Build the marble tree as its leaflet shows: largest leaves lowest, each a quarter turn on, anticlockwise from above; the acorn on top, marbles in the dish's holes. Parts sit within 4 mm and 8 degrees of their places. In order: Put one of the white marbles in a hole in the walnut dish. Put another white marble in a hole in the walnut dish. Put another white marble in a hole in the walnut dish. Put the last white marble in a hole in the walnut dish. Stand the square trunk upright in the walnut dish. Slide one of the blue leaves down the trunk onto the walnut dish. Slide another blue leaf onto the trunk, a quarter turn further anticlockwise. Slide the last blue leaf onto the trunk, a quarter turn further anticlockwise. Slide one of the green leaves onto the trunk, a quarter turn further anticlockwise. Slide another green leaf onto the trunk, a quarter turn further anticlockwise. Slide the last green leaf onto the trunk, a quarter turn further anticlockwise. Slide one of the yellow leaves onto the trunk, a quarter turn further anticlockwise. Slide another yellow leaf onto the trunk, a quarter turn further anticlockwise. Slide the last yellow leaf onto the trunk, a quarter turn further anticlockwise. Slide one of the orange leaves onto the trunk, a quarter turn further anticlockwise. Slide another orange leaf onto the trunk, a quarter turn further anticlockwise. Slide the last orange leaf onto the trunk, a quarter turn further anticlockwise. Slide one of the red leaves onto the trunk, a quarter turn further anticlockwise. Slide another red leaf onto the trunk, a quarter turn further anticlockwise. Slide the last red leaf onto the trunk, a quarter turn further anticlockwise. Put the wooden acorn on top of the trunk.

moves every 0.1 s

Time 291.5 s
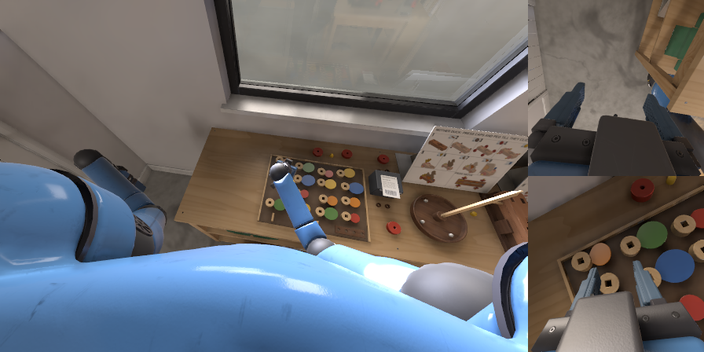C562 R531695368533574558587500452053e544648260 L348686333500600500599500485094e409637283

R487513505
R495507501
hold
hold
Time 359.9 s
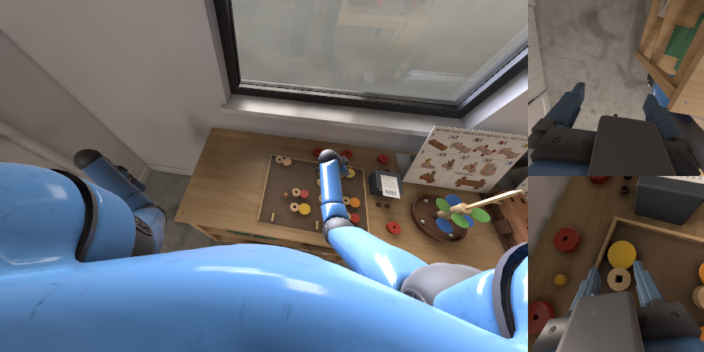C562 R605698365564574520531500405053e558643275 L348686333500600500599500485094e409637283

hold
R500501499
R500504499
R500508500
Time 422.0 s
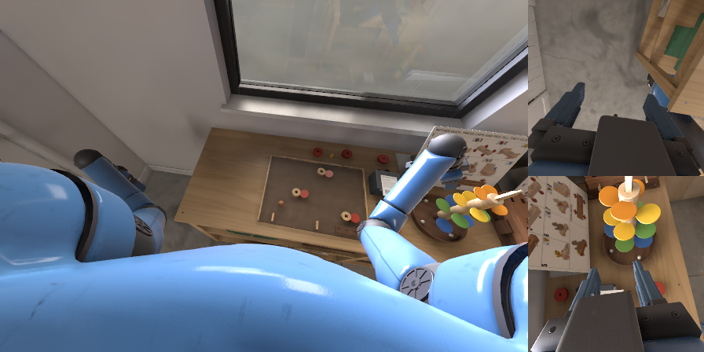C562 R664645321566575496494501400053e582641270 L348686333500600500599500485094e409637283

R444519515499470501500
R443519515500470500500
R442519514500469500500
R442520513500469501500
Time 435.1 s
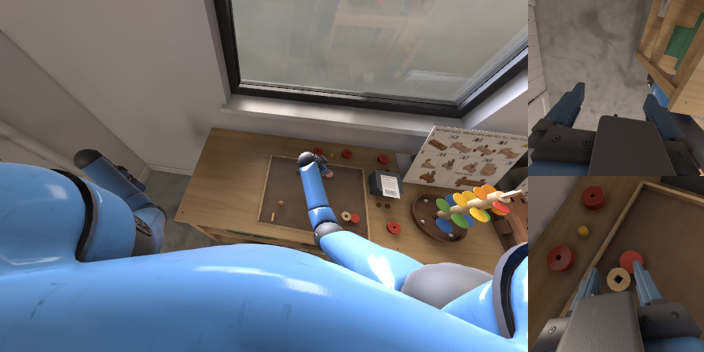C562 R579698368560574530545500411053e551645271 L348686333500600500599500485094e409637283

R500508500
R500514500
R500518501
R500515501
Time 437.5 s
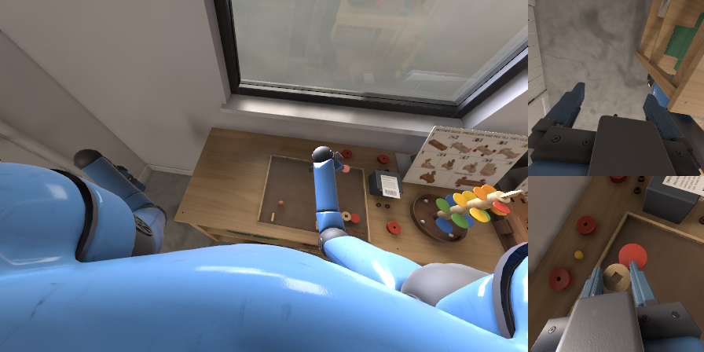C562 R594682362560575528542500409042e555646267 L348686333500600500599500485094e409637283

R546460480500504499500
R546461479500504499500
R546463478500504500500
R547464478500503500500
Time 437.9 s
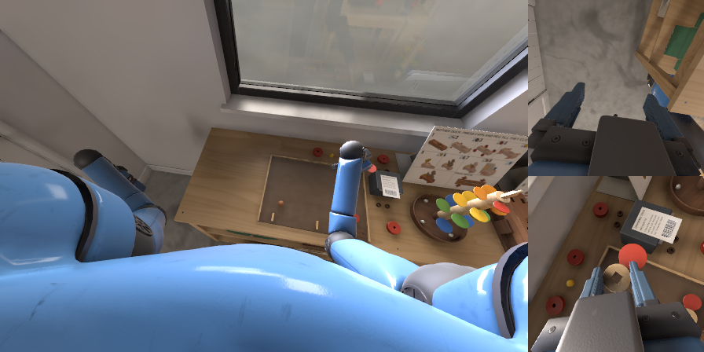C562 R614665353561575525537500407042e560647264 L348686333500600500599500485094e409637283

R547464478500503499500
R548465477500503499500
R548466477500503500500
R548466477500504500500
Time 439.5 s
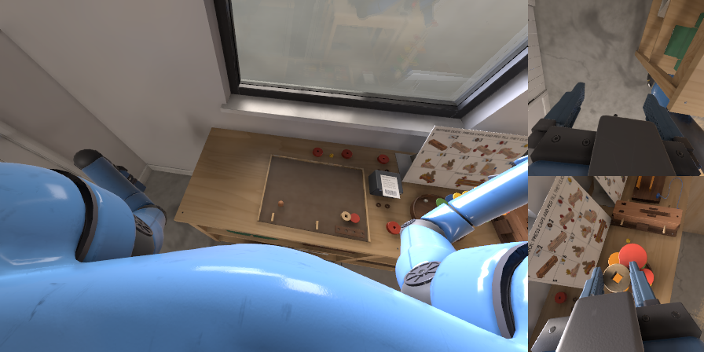C562 R701620308565575516525500403042e608627268 L348686333500600500599500485094e409637283

R528501485
R517501491
R507501496
hold
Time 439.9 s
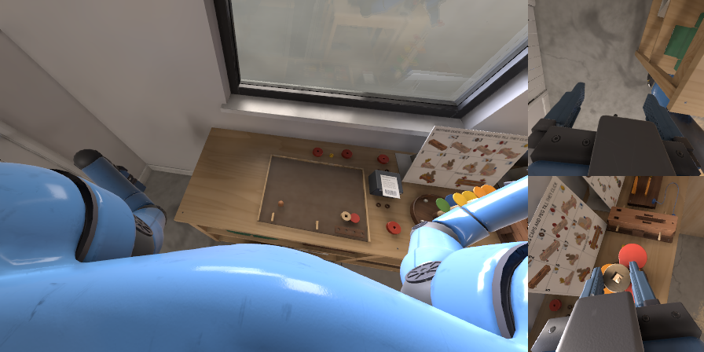C562 R708620305565574516525500403042e612624266 L348686333500600500599500485094e409637283

hold
hold
R499507500
R499514500
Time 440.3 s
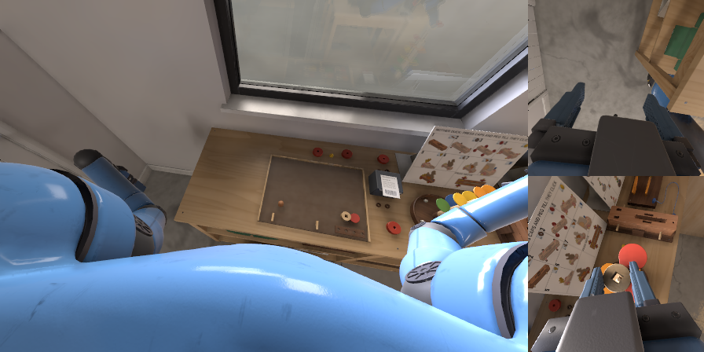C562 R708622305565574516525500403042e612625266 L348686333500600500599500485094e409637283

R499518500
R499520500
R500523500
R500524500
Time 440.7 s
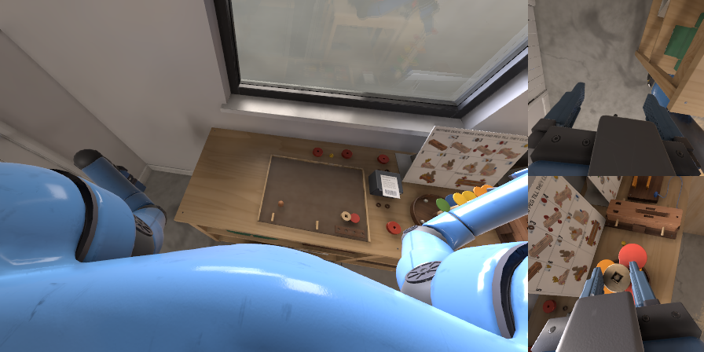C562 R707632305565574516525499403042e608628264 L348686333500600500599500485094e409637283

R500521500
R500517499
R500508500
R500502500
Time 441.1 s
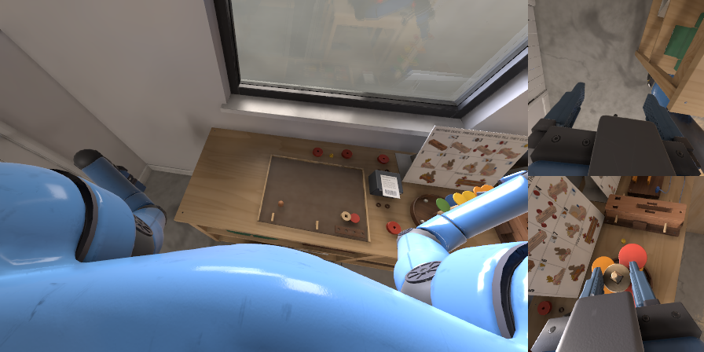C562 R707638305565574516525500403042e606631263 L348686333500600500599500485094e409637283

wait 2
R500500499500500500511
hold
R500500500
hold
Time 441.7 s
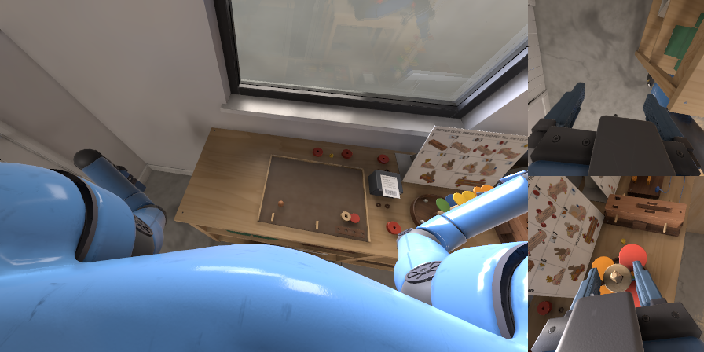C562 R708638305565574516525500403053e606631263 L348686333500600500599500485094e409637283

hold
hold
R498497499
R494491498
R488485497500501500500
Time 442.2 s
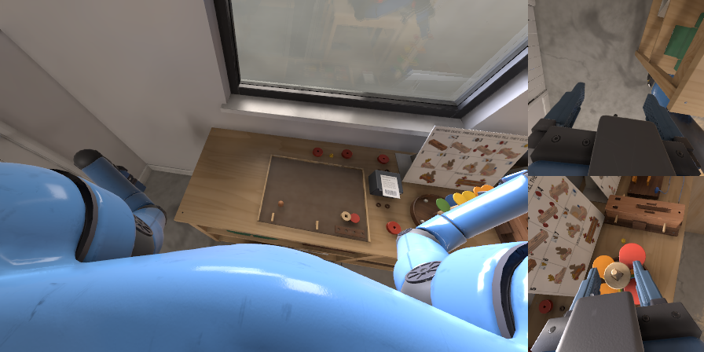C562 R706635304565574516525500403053e606631263 L348686333500600500599500485094e409637283

R481481497
R469484497500502500500
R454491497500505500500
R444503498500506500500
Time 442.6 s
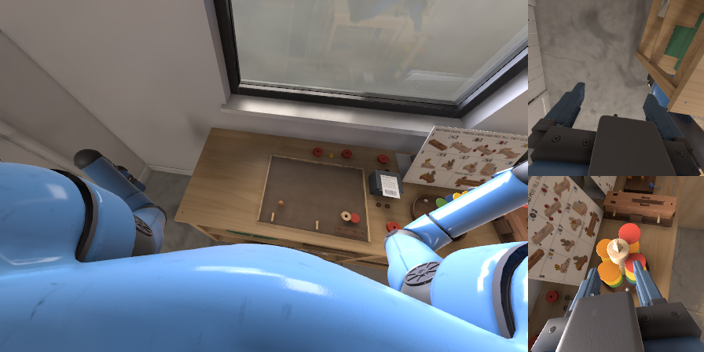C562 R689630303566574513520500402053e599635263 L348686333500600500599500485094e409637283

R441515499500506501500
R441524501500506501500
R443529501500506500500
R445533501500505500500
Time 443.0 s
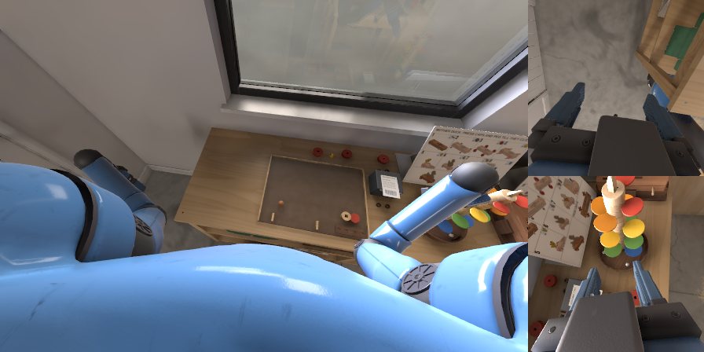C562 R664641303567574508511500401053e580645258 L348686333500600500599500485094e409637283

R446535502500504500500
R447536502500503500500
R448537502499503500500
R448538502
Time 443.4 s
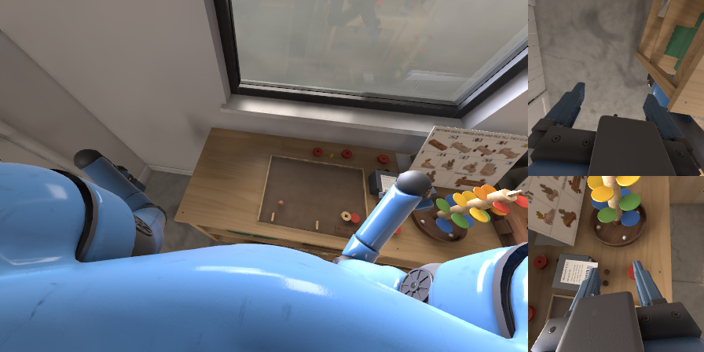C562 R641657305568574504506500400053e562651247 L348686333500600500599500485094e409637283

R449539502500502501500
R450540501
R451541501
R452542502
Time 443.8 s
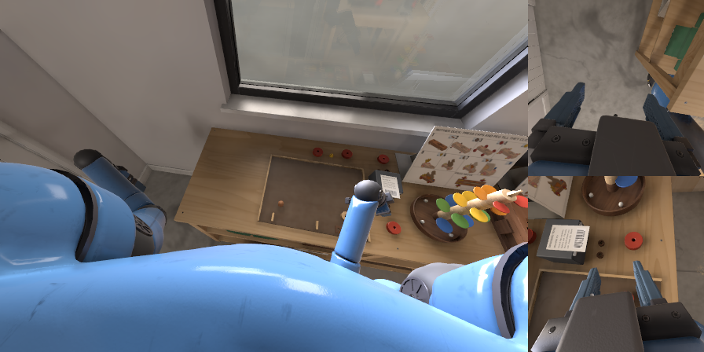C562 R618674305567574503505500400053e553652233 L348686333500600500599500485094e409637283

R454544502
R459544501
R467543501
R477535501
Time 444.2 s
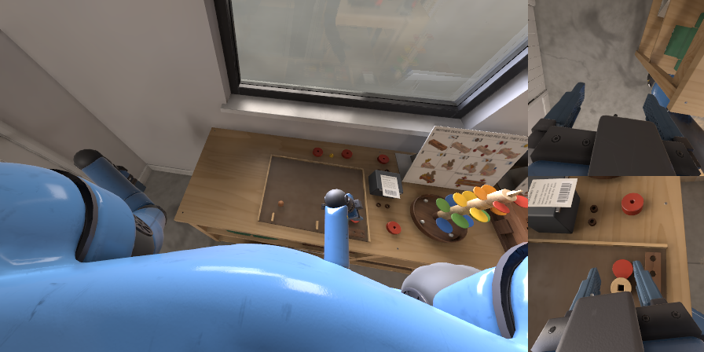C562 R602693306568574503505500400053e553651225 L348686333500600500599500485094e409637283

R487525500
R494514500
R498505500
hold
R500500500
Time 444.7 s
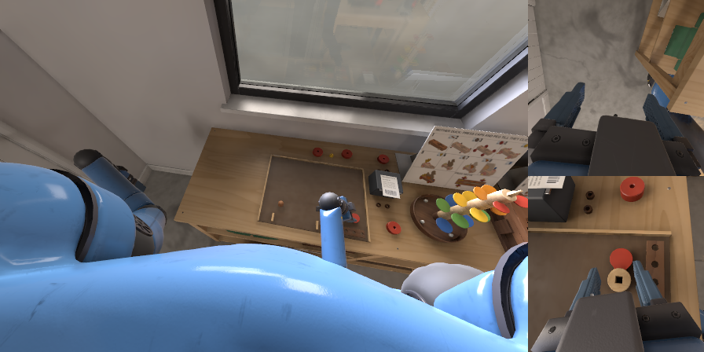C562 R599698306567574503505500400053e553651224 L348686333500600500599500485094e409637283

hold
R500502500
R500506500
R500512500500499500500
R500517500
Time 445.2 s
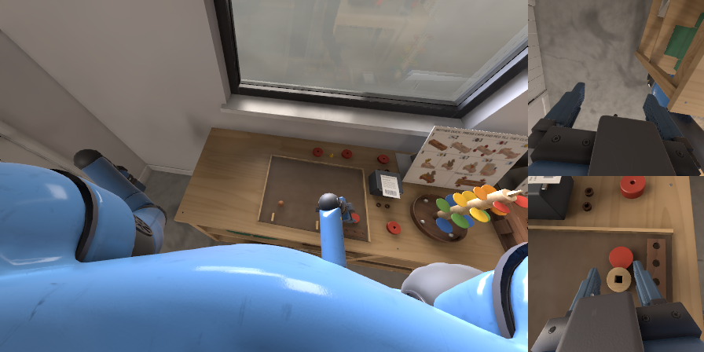C562 R599701306567574504506500400053e553651224 L348686333500600500599500485094e409637283

R500518500500499500500
R499514501
R499508500
hold
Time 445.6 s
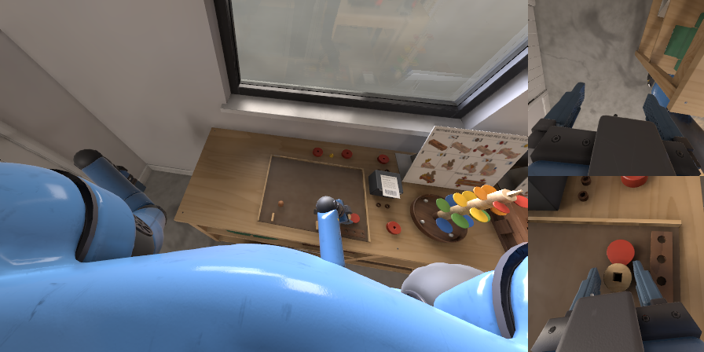C562 R599707306567574504506500400053e553651225 L348686333500600500599500485094e409637283

hold
hold
R500500500500500500460
R500500500500500500460
R501500500500500500460
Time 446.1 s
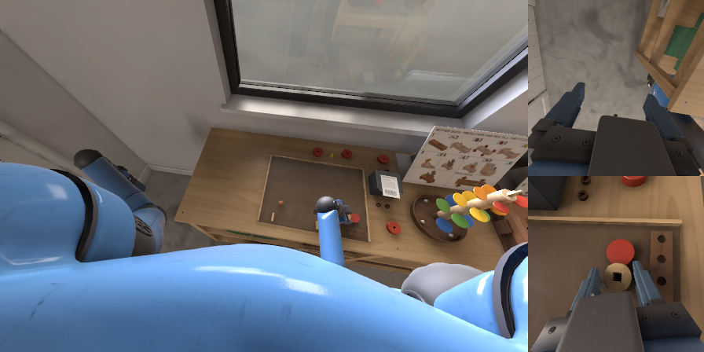C562 R599707306567574504506500400045e553651225 L348686333500600500599500485094e409637283

R501500500500500500460
R500500500500500500490
R500500500500500500490
R500496500500500500490
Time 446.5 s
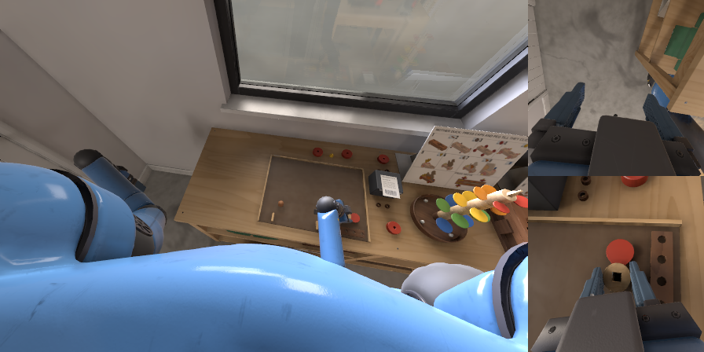C562 R599707306567574504506500400042e553651225 L348686333500600500599500485094e409637283

R500490500
R502482500
R505474500500499500500
R512465502500497500500
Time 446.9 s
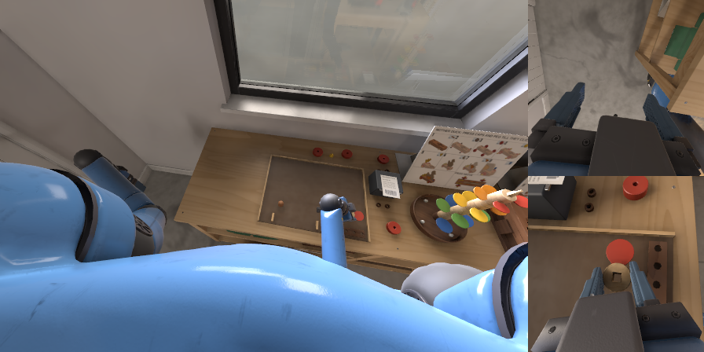C562 R601698306567574505508500400042e553651224 L348686333500600500599500485094e409637283

R522457504500495500500
R532453506500493500500
R538452507500492500500
R542453507500491499500
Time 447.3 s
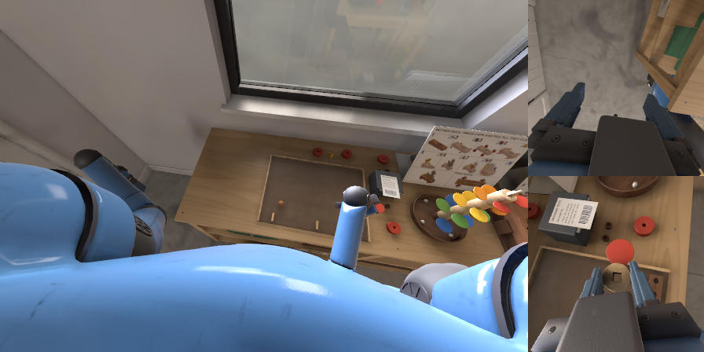C562 R615677309565575513519500402042e551651227 L348686333500600500599500485094e409637283

R544455507500489499500
R545457507500488499500
R546458506500487499500
R547459506500486500500
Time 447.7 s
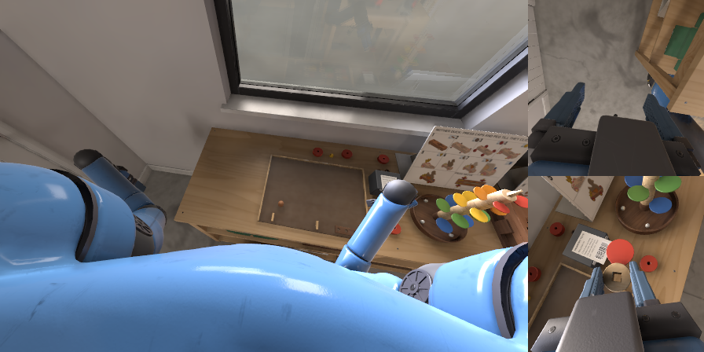C562 R636658312562575525537500407042e556652238 L348686333500600500599500485094e409637283

R547459506500486500500
R548460505500485499500
R549462504500484499500
R549463502500484500500
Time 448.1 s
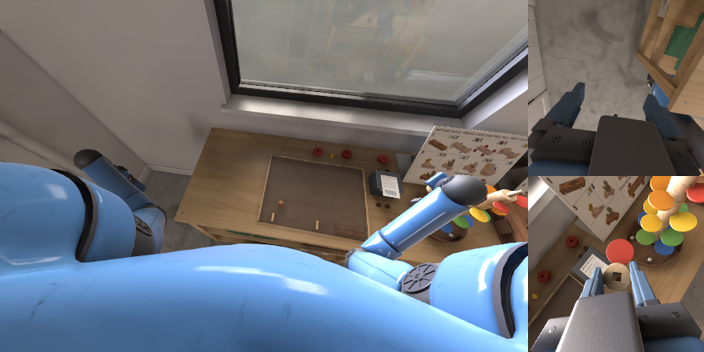C562 R657641314554574539558500419042e573648252 L348686333500600500599500485094e409637283

R550464501500483500500
R551466499500481500500
R552469497500480500500
R553473494500480500500
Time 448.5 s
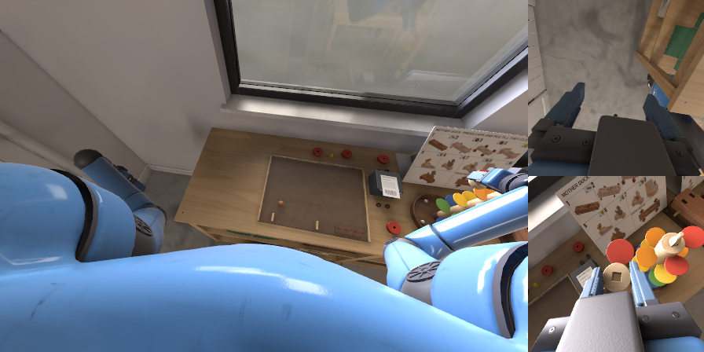C562 R680627313540575553579500439042e598637257 L348686333500600500599500485094e409637283

R554477491500479499500
R552483489501479499500
R547490487501481500500
R536496488500485500500
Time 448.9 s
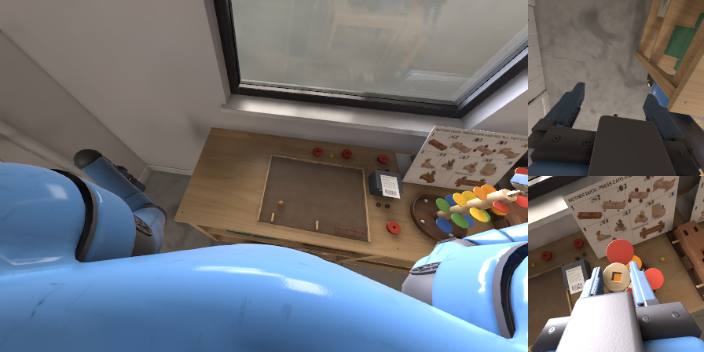C562 R701620308522574563594501466042e620620254 L348686333500600500599500485094e409637283

R523500492500491499500
R512502496500496499500
hold
hold
